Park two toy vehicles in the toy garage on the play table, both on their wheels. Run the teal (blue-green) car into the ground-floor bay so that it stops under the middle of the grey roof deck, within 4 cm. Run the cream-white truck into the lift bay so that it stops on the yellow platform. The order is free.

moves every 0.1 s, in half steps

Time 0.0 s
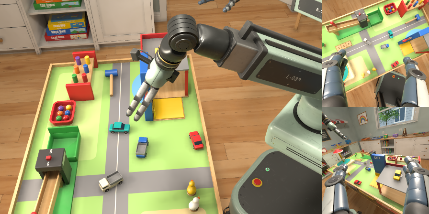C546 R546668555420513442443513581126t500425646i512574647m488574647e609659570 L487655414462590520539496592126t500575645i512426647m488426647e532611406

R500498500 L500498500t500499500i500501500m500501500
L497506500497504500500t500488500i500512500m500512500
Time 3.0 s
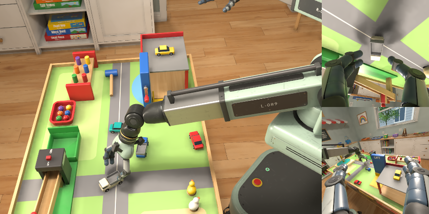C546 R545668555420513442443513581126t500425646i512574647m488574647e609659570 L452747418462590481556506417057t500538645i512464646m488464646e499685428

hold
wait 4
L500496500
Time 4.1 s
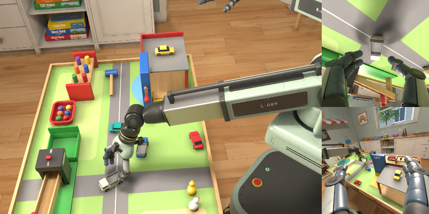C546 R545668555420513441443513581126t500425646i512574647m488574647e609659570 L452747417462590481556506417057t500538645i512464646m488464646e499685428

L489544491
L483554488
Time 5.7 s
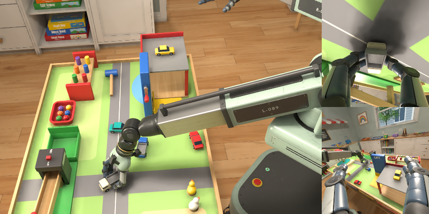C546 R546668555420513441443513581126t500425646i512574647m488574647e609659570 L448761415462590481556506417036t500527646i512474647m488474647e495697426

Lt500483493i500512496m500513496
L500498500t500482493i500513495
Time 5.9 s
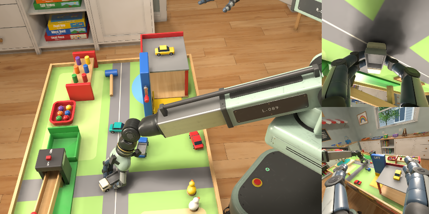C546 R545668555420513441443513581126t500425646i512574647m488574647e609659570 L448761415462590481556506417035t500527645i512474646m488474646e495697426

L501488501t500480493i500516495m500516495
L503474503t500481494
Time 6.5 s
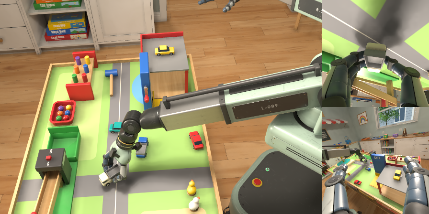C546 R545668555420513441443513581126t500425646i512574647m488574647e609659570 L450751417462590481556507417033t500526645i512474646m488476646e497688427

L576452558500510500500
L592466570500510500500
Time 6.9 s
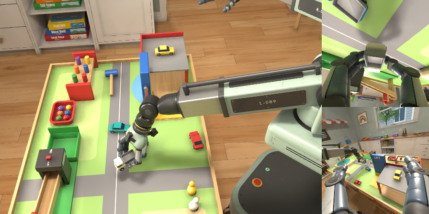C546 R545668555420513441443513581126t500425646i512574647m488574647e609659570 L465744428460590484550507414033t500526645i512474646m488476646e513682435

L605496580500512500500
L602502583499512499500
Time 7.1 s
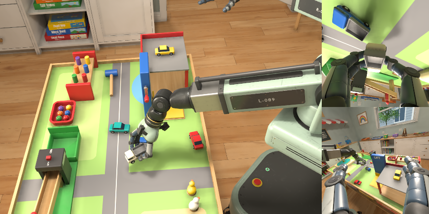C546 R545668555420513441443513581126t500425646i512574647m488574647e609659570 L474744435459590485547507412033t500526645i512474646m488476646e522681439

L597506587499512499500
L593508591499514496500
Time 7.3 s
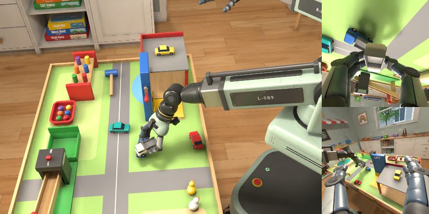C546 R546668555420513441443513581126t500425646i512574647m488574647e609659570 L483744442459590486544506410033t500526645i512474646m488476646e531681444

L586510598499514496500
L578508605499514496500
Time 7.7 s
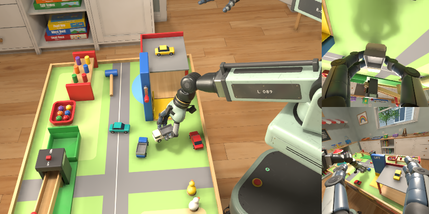C546 R546668555420513442443513581126t500425646i512574647m488574647e609659570 L497746460460591488536504407031t500524645i512475646m488477645e543682456

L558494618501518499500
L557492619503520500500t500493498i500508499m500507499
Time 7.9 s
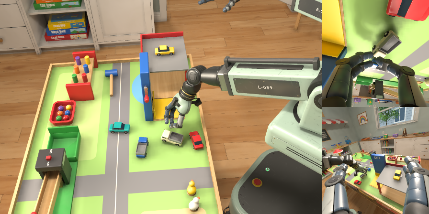C546 R546668555420513442443513581126t500425646i512574647m488574647e609659570 L502746470460591490531503405002t500508639i512489642m488489642e547682464

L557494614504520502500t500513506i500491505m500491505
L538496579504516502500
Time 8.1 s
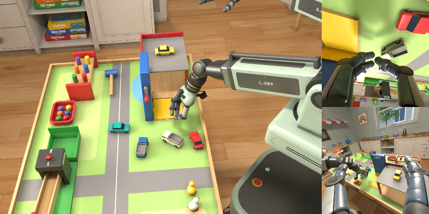C546 R546668555420513442443513581126t500425646i512574647m488574647e609659570 L507745481459591493526504403001t500508640i512490643m488490643e551681470

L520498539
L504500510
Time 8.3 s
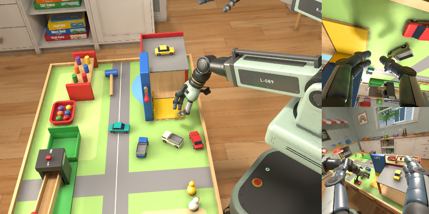C546 R546668555420513441443513581126t500425646i512574647m488574647e609659570 L510745486458591495522505403021t500520645i512481647m488481647e553681473

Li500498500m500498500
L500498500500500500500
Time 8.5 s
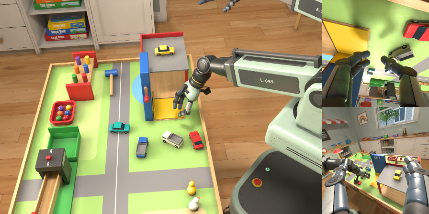C546 R546668555420513441443513581126t500425646i512574647m488574647e609659570 L510745486458591496522506403024t500521645i512480647m488480647e553681473

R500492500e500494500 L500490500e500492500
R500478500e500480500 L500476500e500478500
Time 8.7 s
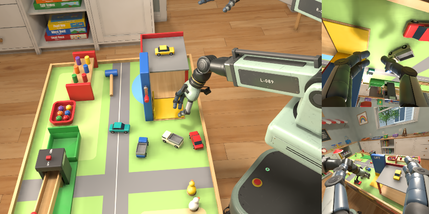C546 R546668555420513442443513581126t500425646i512574647m488574647e609659570 L510745486458591496522506403024t500521645i512480647m488480647e553681473

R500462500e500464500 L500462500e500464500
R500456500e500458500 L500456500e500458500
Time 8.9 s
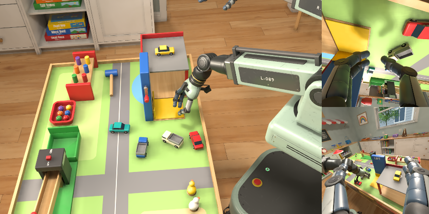C546 R546665555420513441443513581126t500425646i512574647m488574647e609656570 L510742486458591496522505403024t500521645i512479647m488480647e553678473

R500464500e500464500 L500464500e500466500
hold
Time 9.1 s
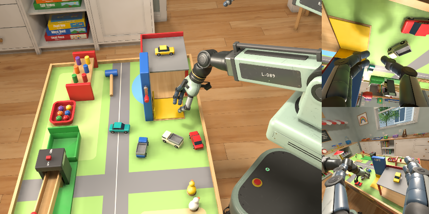C546 R546661555420513441443513581126t500425646i512574647m488574647e609652570 L510738486458591496522506403024t500521645i512479647m488480647e553674473

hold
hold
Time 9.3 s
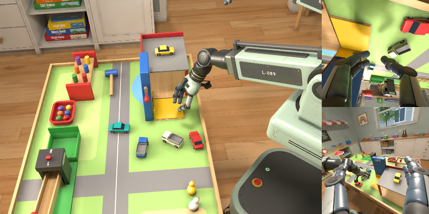C546 R546661555420513441443513581126t500425646i512574647m488574647e609651570 L510738486458591496522506403024t500521645i512479647m488480647e553674473

hold
hold
L499500493499506499500t500509500i500492500m500492500
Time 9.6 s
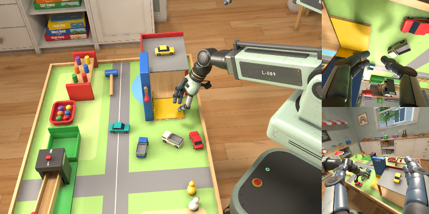C546 R546660555420513441443513581126t500425646i512574647m488574647e609651570 L510737486458591496522505403025t500521645i512479647m488479647e553674473

L496504484497512494500t500517500i500484500m500484500
L491510470493526487500
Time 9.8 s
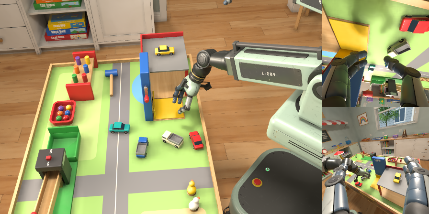C546 R546660555420513441443513581126t500425646i512574647m488574647e609651570 L510738484459591497518504402044t500532646i512470647m488470647e553674472

L487516457492536483500
L485522446489548480500i500495500m500495500
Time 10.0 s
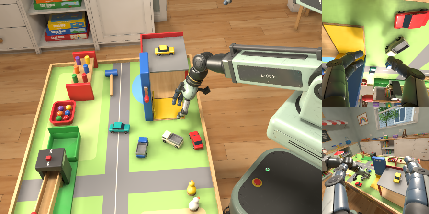C546 R546660555420513441443513581126t500425646i512574647m488574647e609651570 L509740481464593499506501400056t500537645i512465647m488465647e550674468

L484524439489552477500
L484524436489556477500
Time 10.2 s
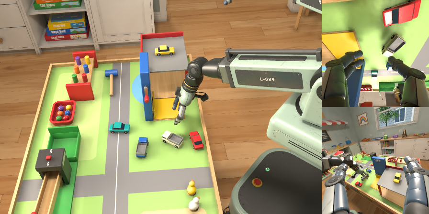C546 R546660555420513441443513581126t500425646i512574647m488574647e609651570 L507742475471596501490497401057t500538645i512463647m488463647e546675464

L485522437491554476500
L486522442494552479500
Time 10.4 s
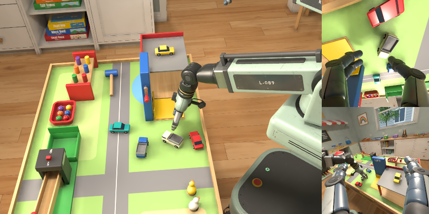C546 R546660555420513442443513581126t500425646i512574647m488574647e609651570 L506744470478598502473496404057t500538645i512463647m488463647e542676459

L488520449494546481500
L489516459495538486500
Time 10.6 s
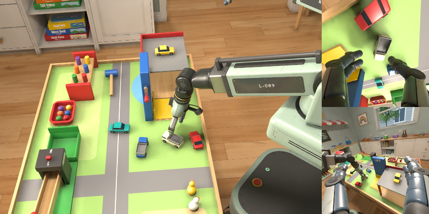C546 R546660555420513441443513581126t500425646i512574647m488574647e609651570 L505746465484599504460497408058t500538645i512463647m488463647e537677454

L491512467496530487500
L495506477497520491500
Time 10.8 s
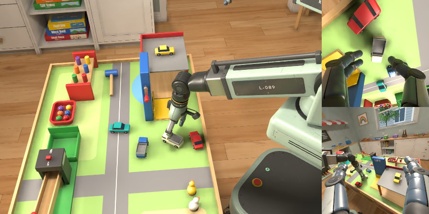C546 R546660555420513441443513581126t500425646i512574647m488574647e609651570 L505747463488599504452498412058t500538645i512463647m488463647e534678452

L496504484497514494500
hold
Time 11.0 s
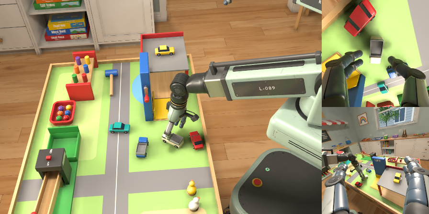C546 R546660555420513441443513581126t500425646i512574647m488574647e609651570 L504748461490599504449498414058t500538645i512463647m488463647e533678451

hold
hold
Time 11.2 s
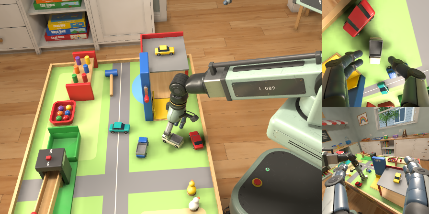C546 R546660555420513441443513581126t500425646i512574647m488574647e609651570 L504748461490599503448498415058t500538645i512463647m488463647e533678451

L499508499504502504500
L500520497507502510500
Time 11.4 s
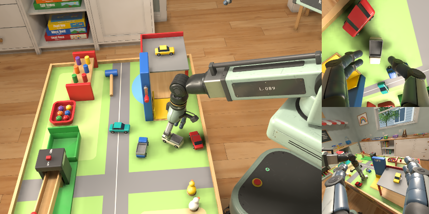C546 R546660555420513441443513581126t500425646i512574647m488574647e609651570 L504749461489599505448498415058t500538645i512463647m488463647e533678450

L500538494511504517500
L500548494515504525500
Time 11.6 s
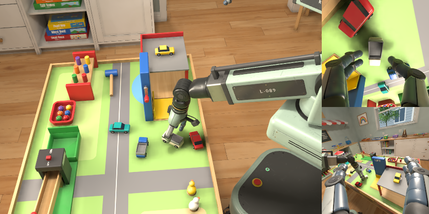C546 R546660555420513441443513581126t500425646i512574647m488574647e609651570 L504751461485599507447498415058t500538645i512463647m488463647e535681449

L499550496516502526500
L500544497515502525500t500496500i500504500m500504500
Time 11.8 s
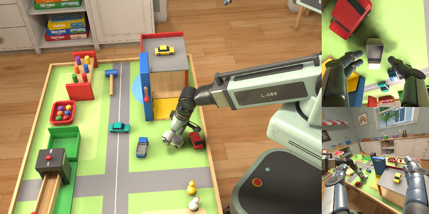C546 R546660555420513441443513581126t500425646i512574647m488574647e609651570 L504756461477597512446498416058t500538645i512463647m488463647e539685446

L500532497511500517500t500495499i500504499
R500498500 L500522500507500513500t500497500i500504500
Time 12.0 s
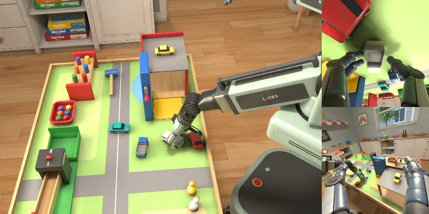C546 R546660555420513442443513581126t500425646i512574647m488574647e609651570 L503760460471594516446498416051t500535645i512466646m488466647e542689444

L500510500504500507500t500493499i500506499m500506499
L500504500t500500501i500501501m500501500
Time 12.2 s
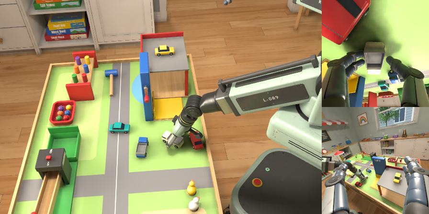C546 R546660555420513441443513581126t500425646i512574647m488574647e609651570 L504761461469593517446498416046t500532645i512469646m488468646e543690443

L500500500i500499500
Li500498500
hold
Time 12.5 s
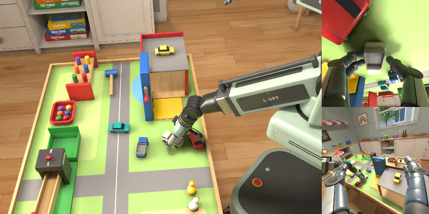C546 R546660555420513441443513581126t500425646i512574647m488574647e609651570 L503761461469593518446498416049t500534646i512467647m488468647e543691443

Lt500493500i500506500m500506500
Lt500488500i500512500m500512500
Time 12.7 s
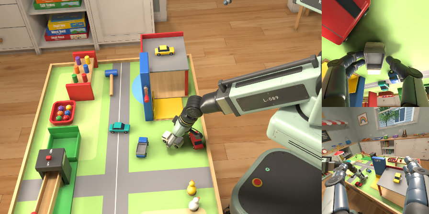C546 R546660555420513441443513581126t500425646i512574647m488574647e609651570 L503761461469593518446498416044t500531646i512469647m488470647e543691443

hold
Lt500494498i500504499m500505499
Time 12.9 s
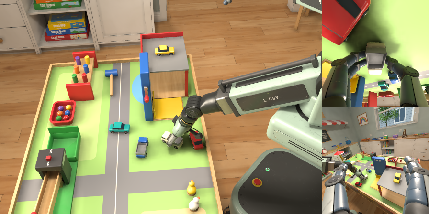C546 R546660555420513441443513581126t500425646i512574647m488574647e609651570 L504761461469593518446498416036t500527647i512474647m488474647e543691443

Lt500488495i500508497m500508497
Lt500481492i500513495m500514495
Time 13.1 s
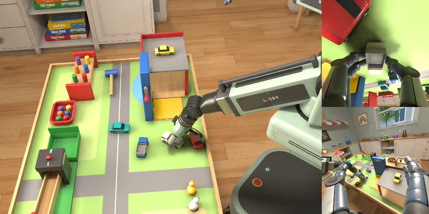C546 R546660555420513441443513581126t500425646i512574647m488574647e609651570 L503761461469593518446498416035t500526645i512474646m488474647e543691443

L500496500t500480493i500514496
L500490500497500497500i500515496m500516495
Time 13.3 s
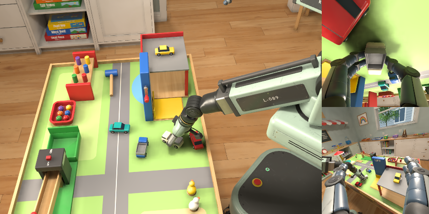C546 R546660555420513441443513581126t500425646i512574647m488574647e609651570 L503761460469593517446498416034t500526645i512474646m488474647e543691443

L499478501495500491500
L497460503488500481500
